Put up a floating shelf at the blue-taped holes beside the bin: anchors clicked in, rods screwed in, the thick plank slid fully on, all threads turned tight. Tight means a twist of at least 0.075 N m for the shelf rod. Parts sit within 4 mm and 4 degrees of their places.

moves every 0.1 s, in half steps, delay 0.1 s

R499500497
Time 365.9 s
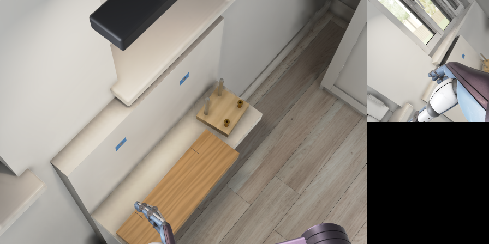C564 R473772323404502529530506595081t513490603i518589604m503590605r489590602l476588586e564745305

B503497498
B509489492
B518478485
B526468478
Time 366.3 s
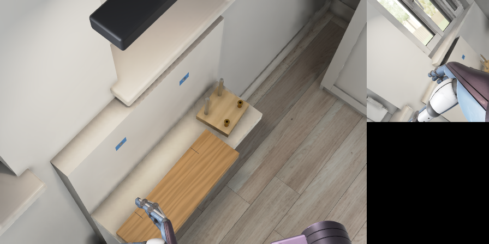C564 R473771330405502532532506595081t513490603i518589604m503590605r489590602l476588586e564745312

R501502512 B533460473
B537454469
B539452467
B538452467
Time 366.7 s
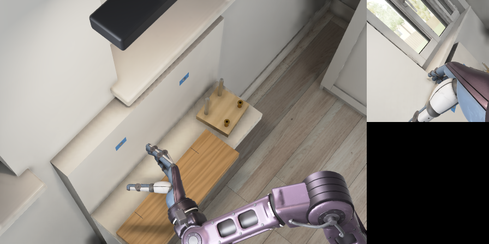C564 R478772366408503540540506591081t513490603i518589604m503590605r489590602l476588586e567745338

B535456470
B531462474
B524471480
B515481487
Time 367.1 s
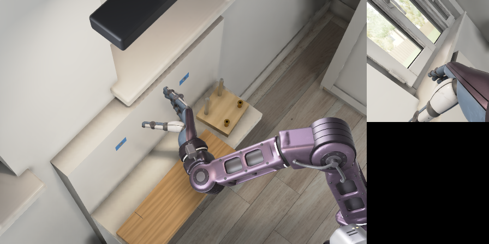C564 R485772397412503547547507588081t513490603i518589604m503590605r489590602l476588586e572744361

B507491494
hold
hold
hold
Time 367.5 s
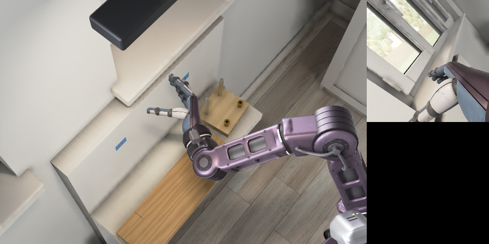C564 R487771400412502548548506588081t513490603i518589604m503590605r489590602l476588586e573744364

hold
hold
hold
hold
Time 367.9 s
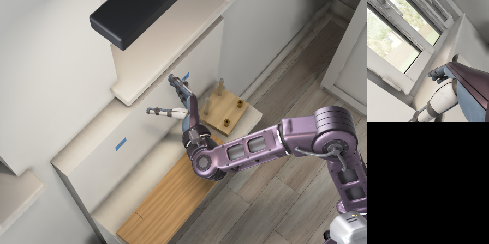C564 R487771400412503548548506588081t513490603i518589604m503590605r489590602l476588586e573745364

hold
R501492498e500492500
R501476498e500478500
R501458498e502462501
R499444496e503454499
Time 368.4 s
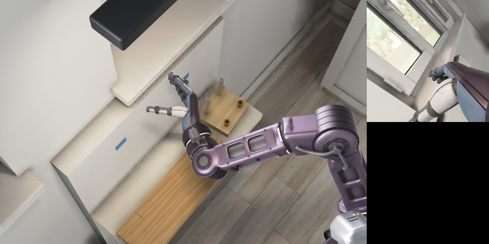C564 R487767400412503548548506588081t513490603i518589604m503590605r489590602l476588586e573741364

R499444496e503452499
R499450497e500454500
R501452498e500454500
R501454498e500454500
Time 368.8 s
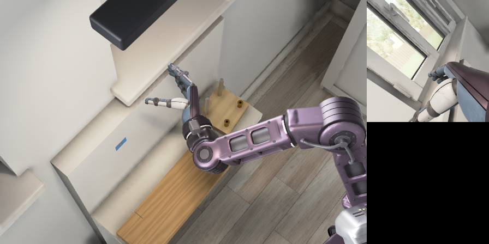C564 R487757400412503548548506588081t513490603i518589604m503590605r489590602l476588586e574732364

R501456496e500454500
R499466497e496456501
R499480497e496470501
R499494497
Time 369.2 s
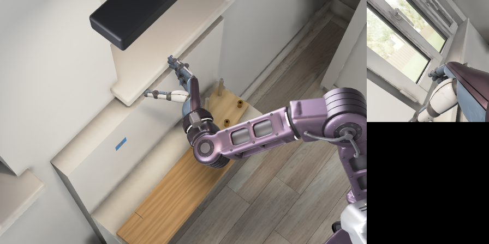C564 R487750400412502548548506588081t513490603i518589604m503590605r489590602l476588586e573724364

hold
hold
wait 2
E507499
E528497
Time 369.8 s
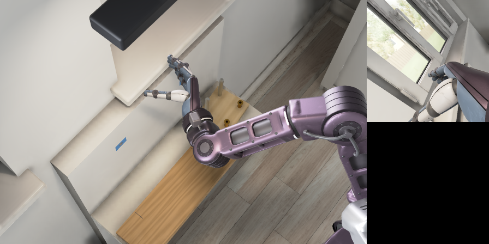C564 R487750400412503548548506588081t513490603i518589604m503590605r489590602l476588586e573723364

E554493
E569491
E564492
hold
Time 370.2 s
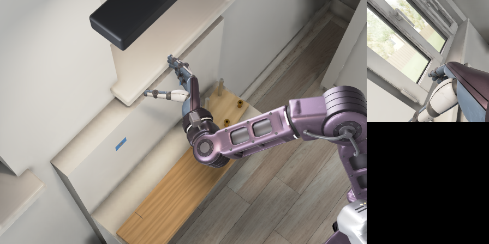C564 R487750400412503548548506588081t513490603i518589604m503590605r489590602l476588586e573723364

hold
hold
hold
hold
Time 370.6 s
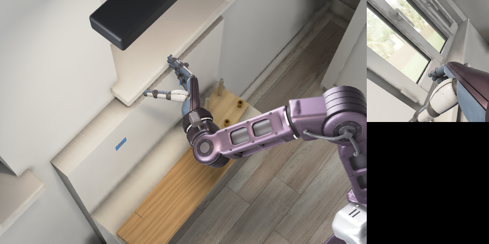C564 R487750400412503548548506588081t513490603i518589604m503590605r489590602l476588586e573723364

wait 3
Rr500496501
Ri501500500m501500500r500476499l501487505
Ri502500500r501449481l504461502
Rm502500500r502450459l506447481
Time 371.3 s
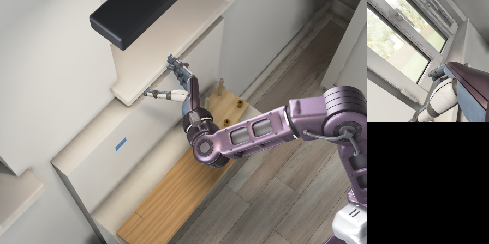C564 R487750400412503548548506588081t513490603i519589604m504590605r488563600l478572591e573723364

Rr503470456l505460462
Rl503483464
Rl501498482
Rr500501497
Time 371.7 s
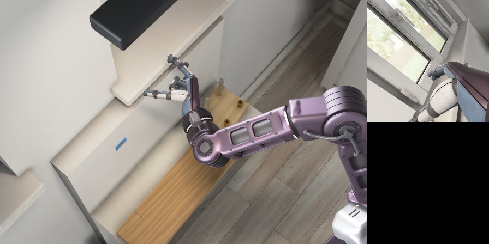C564 R487750400412503548548506588081t513489603i520589604m505590605r491533557l482532553e573723364

Rr500500499l501500498
R498504496498500499500
R493510493494498498500
R488522486487496498500l500500499e495510514
R484532481481494496500e492514521
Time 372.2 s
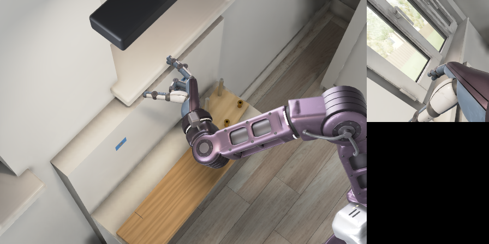C564 R485753399412505547547509588081t513489603i520589604m505590605r492533556l482532551e572724365

R480542476475494494500e490520527
R475548470466492493500e488524531
R471556462459488492500e486530537
R471560454454486492500e485534541
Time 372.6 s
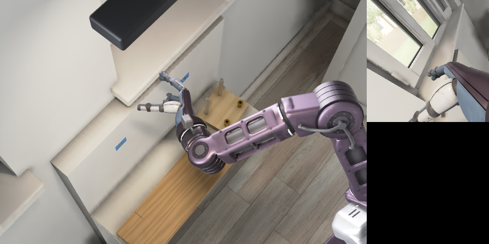C564 R481762394410518539543526586081t513489603i520589604m505590605r491533556l482532551e570729371

R471562444448484490500e484540545
R473558438441482489500e485546548
R476554431435478490500e487554552
R478544428431476492500e489560556
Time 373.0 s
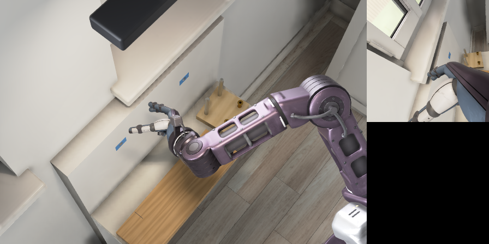C564 R476775382408536518536555575081t513489603i520589604m505590605r491533556l482532551e567737380

R482532425426472493500e491568557
R488514427421470497500e495574558
R495498435416470501500e499582559
R500486448408472505500e504592560
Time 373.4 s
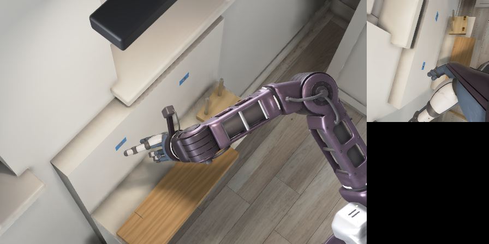C564 R473779367410538481527586543081t513489603i520589604m505590605r491533556l482532551e565751391

R507496466399480506500e507614562
R513518485393494504500e514628559
R518542503390508495500e524636552
R521556515389516489500e535638543
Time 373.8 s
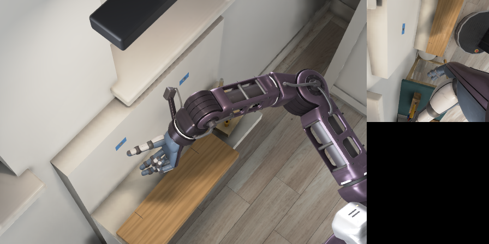C564 R475780363411513457524595479081t513489603i520589604m505590605r491533556l482532551e568774402

R526560529390520485500e545638533
R531558542392524481500e555634523
R536558556394528480500e568634512
R541562569395530478500e575626502
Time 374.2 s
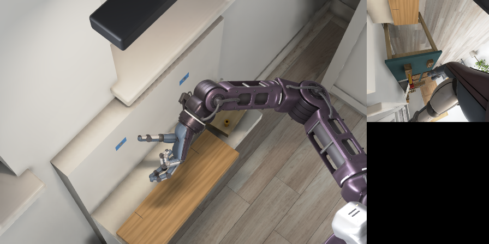C564 R481791371405497470524552418081t513489603i520589604m505590605r491533556l482532551e578800407

R547566581398532478500e586616493
R556570590403534477500e594602486
R562576595407536475500e598590480
R568580597412536475500e600576474
